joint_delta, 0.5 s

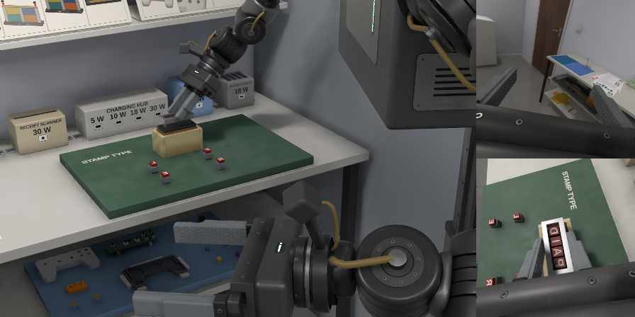R joints 53 80 -115 70 15 29 -103, 434 -649 120, 63 33 -71, 47 -88 0, 34. L joints -41 33 37 139 -23 -6 -128, 390 409 365, 96 -25 -7, -25 -97 1, 110. Torso joints 894. Camera 344 970 727, -3 -91 -41, -100 4 -2

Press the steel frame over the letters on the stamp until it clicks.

R476482503473521507516466
